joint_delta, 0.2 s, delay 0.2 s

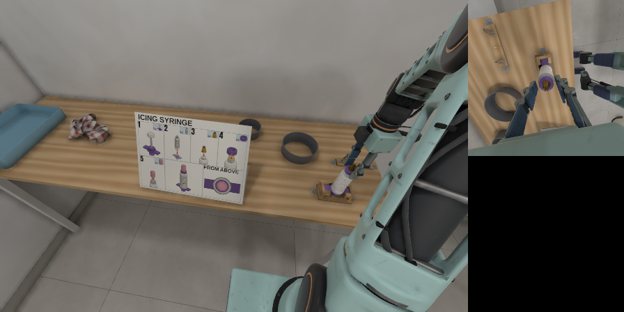R joints 17 24 -8 107 4 49 -122, 453 -184 175, 0 0 -100, -100 -8 0, 45. Torso joints 417. Base. Camera -3 146 700, 65 9 -76, 14 -99 0

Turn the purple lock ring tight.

R570496587502451498069479 B500500500
